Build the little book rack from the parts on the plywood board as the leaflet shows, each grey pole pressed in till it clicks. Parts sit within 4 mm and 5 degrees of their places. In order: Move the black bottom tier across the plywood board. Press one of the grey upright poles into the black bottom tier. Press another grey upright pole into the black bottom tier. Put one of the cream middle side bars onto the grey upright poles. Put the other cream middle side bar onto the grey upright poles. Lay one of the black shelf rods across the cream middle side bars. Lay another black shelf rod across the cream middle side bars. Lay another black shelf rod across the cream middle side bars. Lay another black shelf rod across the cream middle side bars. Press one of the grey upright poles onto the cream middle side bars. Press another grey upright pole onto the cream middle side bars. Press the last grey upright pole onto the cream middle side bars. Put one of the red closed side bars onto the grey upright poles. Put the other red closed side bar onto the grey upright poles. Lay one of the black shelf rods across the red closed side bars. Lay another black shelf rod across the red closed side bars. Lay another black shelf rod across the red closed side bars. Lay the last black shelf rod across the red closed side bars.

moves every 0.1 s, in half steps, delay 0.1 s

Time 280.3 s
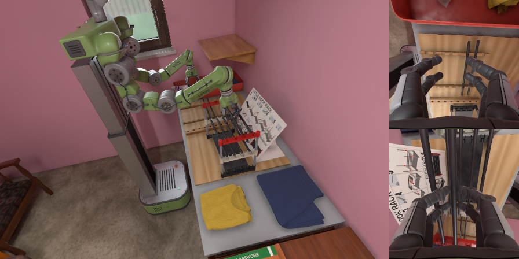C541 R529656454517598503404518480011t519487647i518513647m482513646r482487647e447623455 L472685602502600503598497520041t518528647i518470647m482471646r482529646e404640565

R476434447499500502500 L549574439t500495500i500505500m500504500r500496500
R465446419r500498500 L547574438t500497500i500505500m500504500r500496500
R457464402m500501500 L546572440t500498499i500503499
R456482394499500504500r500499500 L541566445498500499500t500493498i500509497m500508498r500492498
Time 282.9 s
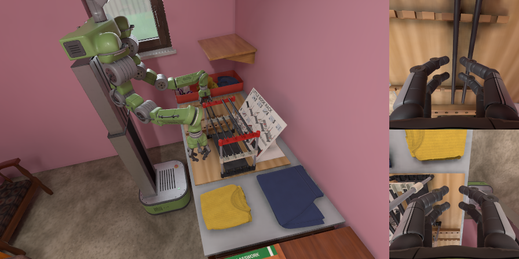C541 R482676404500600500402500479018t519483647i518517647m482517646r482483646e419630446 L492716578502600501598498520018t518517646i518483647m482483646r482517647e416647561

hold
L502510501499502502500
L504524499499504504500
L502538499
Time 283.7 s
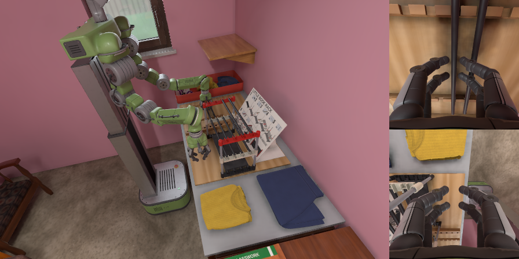C541 R482676404500600500402500479018t519483647i518517647m482517646r482483646e419630446 L493726577499600501598500518018t518517646i518483647m482483646r482517647e419648562

hold
hold
hold
L498498499t500495500i500506500m500505500r500495500
hold
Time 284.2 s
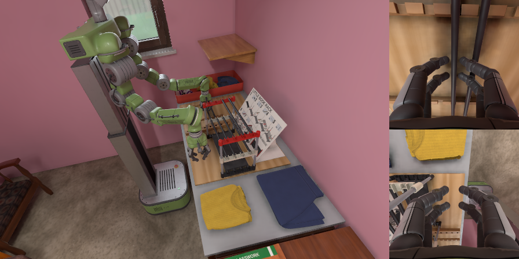C541 R482675404500600500402500479018t519483647i518517647m482517646r482483646e419630446 L493727578500600501598500518018t518517646i518483647m482483646r482517647e419648562

L499498498t500495500i500506499m500505500r500495500
Lt500495500i500506499m500505500r500495500
L499500498t500498499i500505498m500503499r500497499
L499500498t500493497i500512495m500511495r500489495
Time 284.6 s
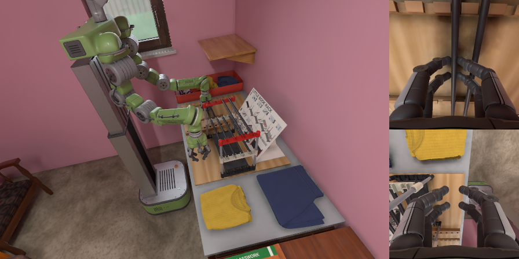C541 R482675404500600500402500479018t519483647i518517647m482517646r482483646e419630446 L493727577500600501598500518009t518512647i518488647m482487647r482513647e419648562

Lt500488494i500519491m500518491r500482491
L499494498t500487493i500520490m500519490r500480490
L494464498501500498500t500487494
L492432500501498496500m500518492
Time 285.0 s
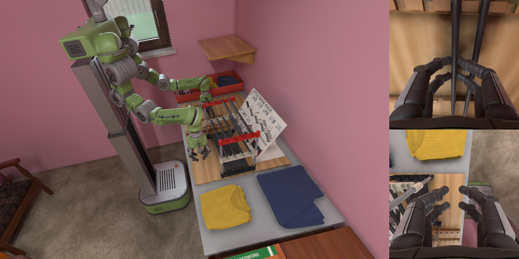C541 R482676404500600500402500479018t519483647i518517647m482517646r482483646e419630446 L493727577500600501598500518006t518511646i518489646m482489646r482511646e419648562

L492410500504498495500i500519491
L494404498
L498396493501500496500
L501390488
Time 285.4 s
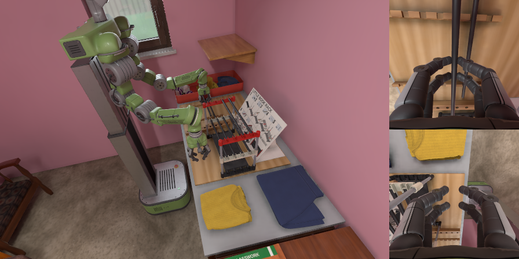C541 R482675404500600500402500479018t519483647i518517647m482517646r482483646e419630446 L492708576503600502598496519006t518511646i518489646m482489646r482511646e414647560

L501388482
L502388478500500500500
L503388474
L505390468500500500500
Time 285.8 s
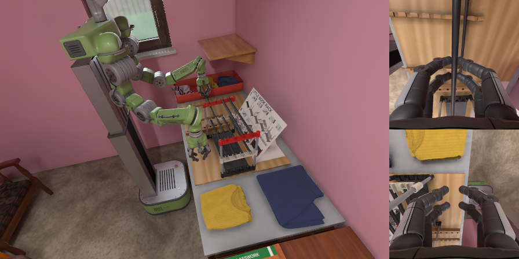C541 R482676404500600500402500479018t519483647i518517647m482517646r482483646e419630446 L492685572505600503598494519006t518511646i518489646m482489646r482511646e415642559

L506394458500500500500
L508398450501500498500
L511404441
L513408433499500498500
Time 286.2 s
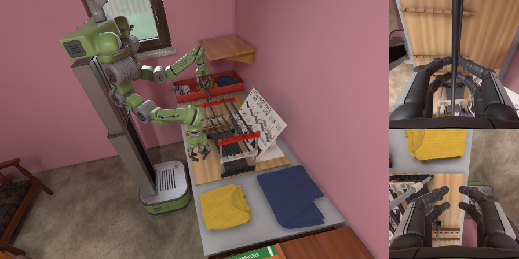C541 R482675404500600500402500479018t519483647i518517647m482517646r482483646e419630446 L494664563507600503598493519006t518511646i518489646m482489646r482511646e418631557

L513418425499500498500
L515428417499500496500
L518440409501500496500
L520448402501500496500
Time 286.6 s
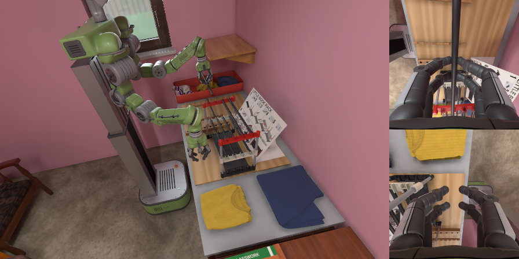C541 R482676404500600500402500479018t519483647i518517647m482517646r482483646e419630446 L498647547509600503598490519006t518511646i518489646m482489646r482511646e423620552

L519460397499500496500
L522472396500500494500
L522482394500500494500
L522488394500500494500
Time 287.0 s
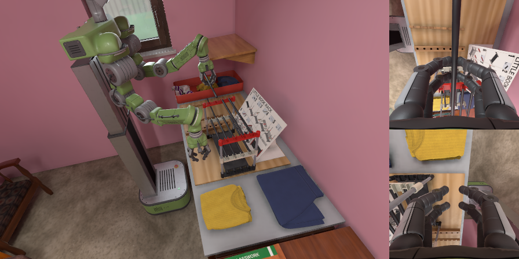C541 R482676404500600500402500479018t519483647i518517647m482517646r482483646e419630446 L503640525512599505597487519006t518511646i518489646m482489646r482511646e429614542

L520496393500500494500
L518502393500500492500
L518506393501500490500
L516508392501500488500
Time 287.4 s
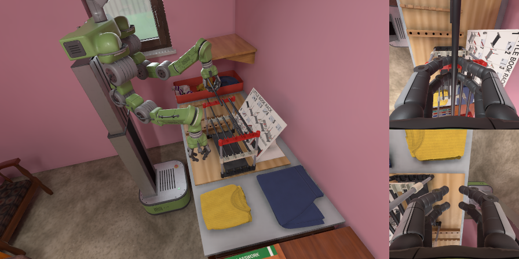C541 R482676404500600500402500479018t519483647i518517647m482517646r482483646e419630446 L508640502516599506597483519006t518511646i518489646m482489646r482511646e436613530

L515510390501500488500
L514512392502498486500
L515514396502498486500
L515516398501500488500
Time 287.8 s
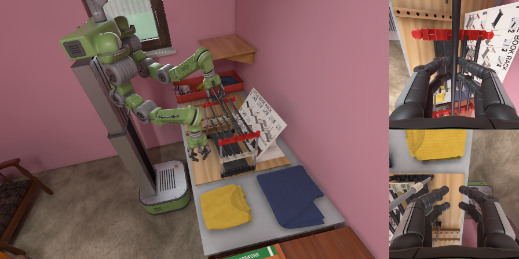C541 R482676404500600500402500479018t519483647i518517647m482517646r482483646e419630446 L513642479524597509595475520006t518511646i518489646m482489646r482511646e440613516

L513518410502500492500
L510522428502500494500
L507526454502500494500
L504528478
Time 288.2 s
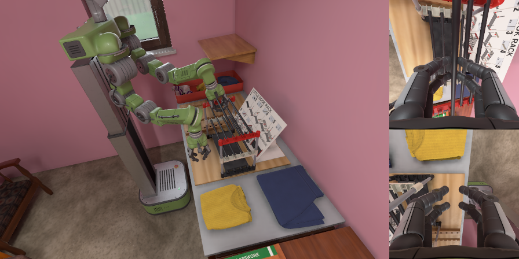C541 R482676404500600500402500479018t519483647i518517647m482517646r482483646e419630446 L516646461528595512594470519006t518511646i518489646m482489646r482511646e442606504

L501518496
R497498503
L499500504
Le495466505
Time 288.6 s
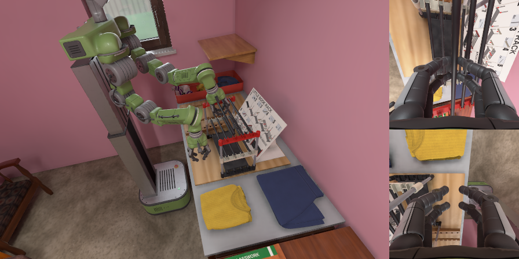C541 R482676404500600500402500479018t519483647i518517647m482517646r482483646e419630446 L516650459529595512593469519006t518511646i518489646m482489646r482511646e442606502

Li500518492e495466505
L495498503
hold
L497498503498500499500
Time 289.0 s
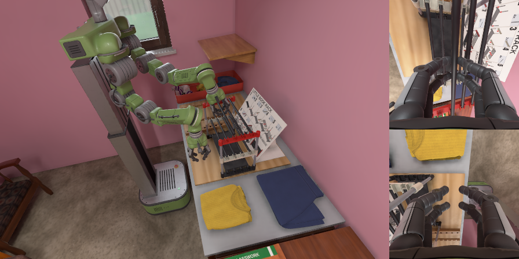C541 R482676404500600500402500479018t519483647i518517647m482517646r482483646e419630446 L516650459529595512593469519006t518511646i518489646m482489646r482511646e442606502

L498502506498500501500
L499508510497500503500
L500512508
L499514504
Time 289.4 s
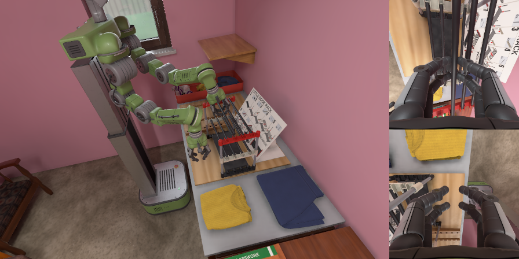C541 R482676404500600500402500479018t519483647i518517647m482517646r482483646e419630446 L517651460528596510594471519006t518511646i518489646m482489646r482511646e442607503

L498512501
L496510499
L497508497
L497504495
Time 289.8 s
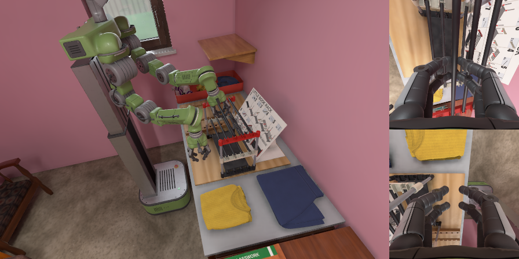C541 R482676404500600500402500479018t519483647i518517647m482517646r482483646e419630446 L517654460528596510594471519006t518511646i518489646m482489646r482511646e442607503

L499504498498500499500
L498506501496500499500
L496510505494500498500
L496512505492500498500
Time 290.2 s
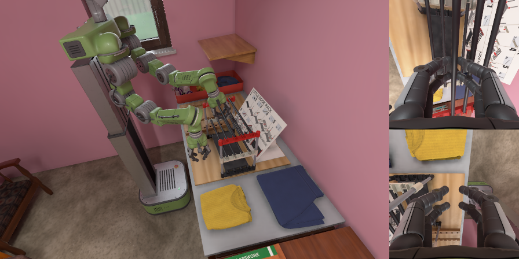C541 R482676404500600500402500479018t519483647i518517647m482517646r482483646e419630446 L517656459528596509594471520006t518511646i518489646m482489646r482511646e442608503

hold
L495502505
hold
hold
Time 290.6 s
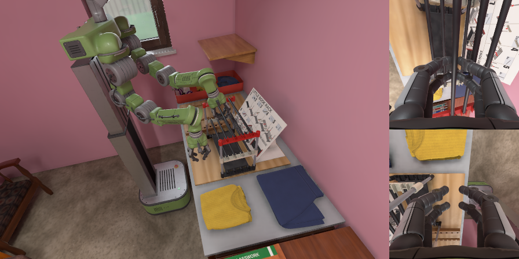C541 R482676404500600500402500479018t519483647i518517647m482517646r482483646e419630446 L517658459529596506593471521006t518512646i518489646m482489646r482511646e441611505

Lt500490496i500513495m500514494r500485493
L496496501t500497498i500505498m500505498r500495498
Lt500501500i500499500m500499500r500501500
L493492502t500501500i500499500m500499500r500501500
L491474502501498498500t500501500i500498500m500498500r500501500
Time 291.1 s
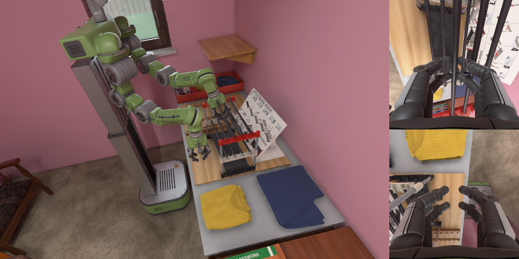C541 R482676404500600500402500479018t519483647i518517647m482517646r482483646e419630446 L517657459529596506593471521008t518513646i518488646m482488646r482513646e441611505

L488452505503498497500t500502500i500498500m500498500r500501500
L487436523i500496500m500497500r500503500
L488438551500500500500t500502500i500496500m500497500
L489452582499500504500m500497500
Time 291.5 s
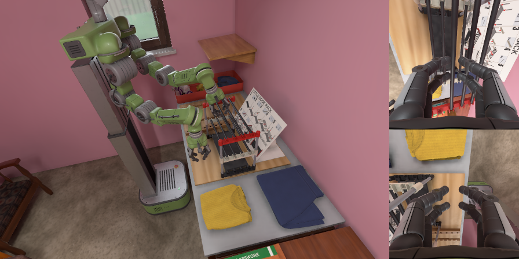C541 R482676404500600500402500479018t519483647i518517647m482517646r482483646e419630446 L516649460530595508593469521013t518515646i518486647m482486646r482515647e440610505

L486470606t500501500
L485488616501500504500
L485498618500500506500
L485506618500500506500
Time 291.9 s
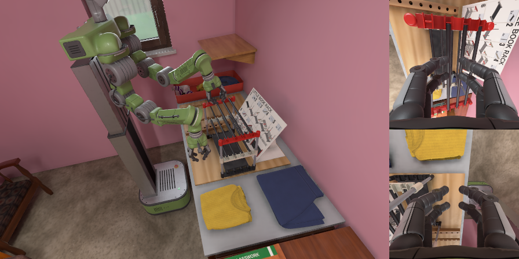C541 R482676404500600500402500479018t519483647i518517647m482517646r482483646e419630446 L513642476529596506593471521017t518517646i518483647m482483646r482517647e439617515

L485514616500500506500
L485520616502500507500
L486526615502500507500
L486534613500500506500
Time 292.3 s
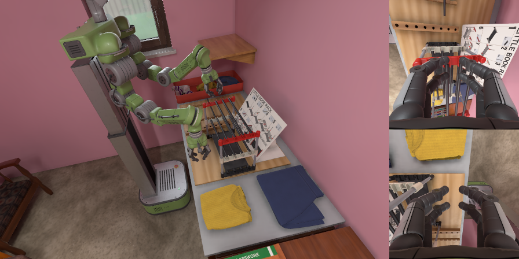C541 R482676404500600500402500479018t519483647i518517647m482517646r482483646e419630446 L510645503525597505594475521017t518517646i518483647m482483646r482517647e435623529

L486544613500500506500
L488550607500500506500
L487556602500500508500
L487562596500500508500
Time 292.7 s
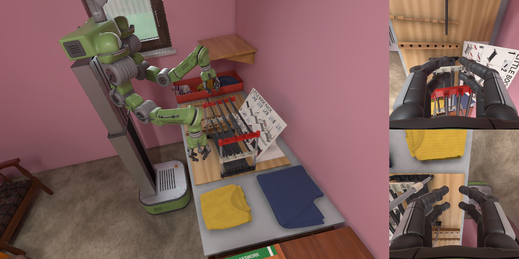C541 R482676404500600500402500479018t519483647i518517647m482517646r482483646e419630446 L508653525521598505595479521017t518517646i518483647m482483646r482517647e430630541

L488568592500500508500
L489574588500500506500
L490578585498502506500
L490582578498502506500
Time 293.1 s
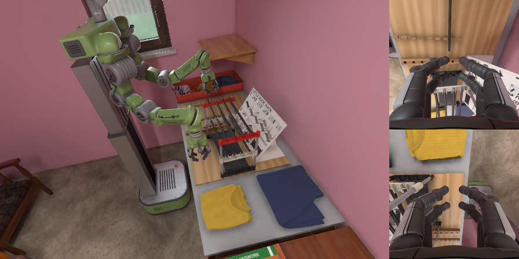C541 R482676404500600500402500479018t519483647i518517647m482517646r482483646e419630446 L506668545515599504597485521017t518517646i518483647m482483646r482517647e426637550

L491586576500500508500
L492590571500500508500
L494592565498500506500
L493596560498500506500
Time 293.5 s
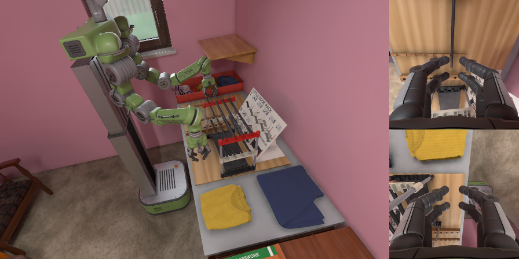C541 R482676404500600500402500479018t519483647i518517647m482517646r482483646e419630446 L504683559510599503597490520017t518517646i518483647m482483646r482517647e424643556

Re502502501 L492594556500500506500e501502519
L494588550500500506500
L494576542499502504500
L494560534499502502500
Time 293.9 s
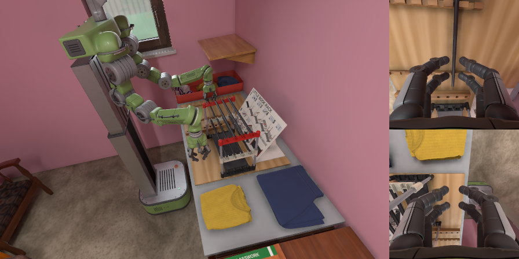C541 R482676404500600500402500479018t519483647i518517647m482517646r482483646e419630446 L503703571504600502598496520017t518517646i518483647m482483646r482517647e424645560

L497542524
L496522513502500501500
hold
L498498499500500500500
